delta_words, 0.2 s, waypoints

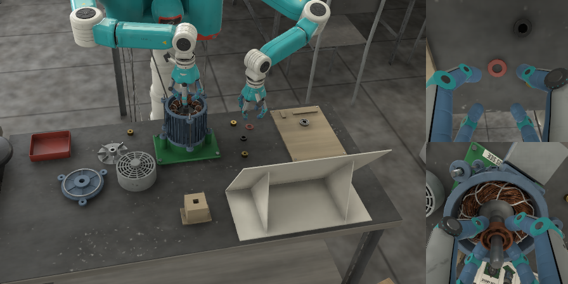R -55 897 1157, 1 100 0, 100 -1 -4, 31, tips 0 -21 123, 21 0 123, 0 23 123, -23 0 124. L 176 1045 1272, 0 100 0, -60 0 -80, 56, tips 0 37 124, 32 0 124, 0 -32 124, -32 0 123. Base. Camera 1118, 2 69 73, 100 -4 0

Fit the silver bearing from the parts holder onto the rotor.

R up 40 ccw 1 tipleft 1 close 15t500505498i494500498m499492497r509500497 L right 10 up 40 ccw 4 close 9t500496498i490500497m500510497r510500497
